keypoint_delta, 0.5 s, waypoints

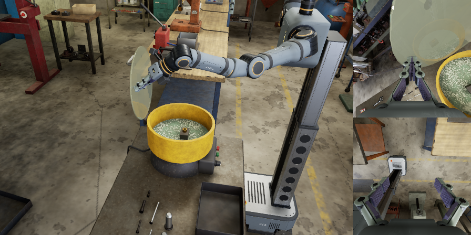R 350 442 1826, 0 100 0, 17 0 99, 106. L -136 545 1005, -73 67 16, 55 43 71, 0. Camera 997, 2 56 83, 100 -3 0

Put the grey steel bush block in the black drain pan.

R498500500500501496501501505 L564522513536530521496506455
